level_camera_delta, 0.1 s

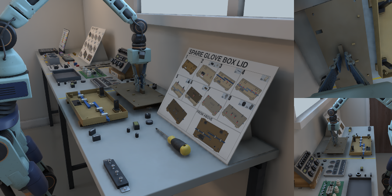R -38 358 1182, 0 100 1, -90 0 -44, 13. Base. Camera 422, 0 33 94, 100 1 0

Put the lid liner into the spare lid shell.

R479470487500500500487
